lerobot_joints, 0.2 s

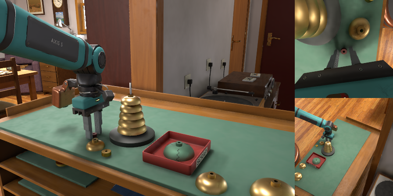R joints -13 5 103 0 72 -75, 685 142 25, 0 0 -100, -100 4 0, 32. Camera 137 -337 341, 85 45 -28, 47 -89 -1
{"j1.pos": -12.8, "j2.pos": 5.4, "j3.pos": 102.6, "j4.pos": 0.0, "j5.pos": 71.7, "j6.pos": -75.1, "grip.pos": 29}

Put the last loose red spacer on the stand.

{"j1.pos": -12.8, "j2.pos": 5.4, "j3.pos": 102.6, "j4.pos": 0.0, "j5.pos": 71.7, "j6.pos": -75.1, "grip.pos": 0}
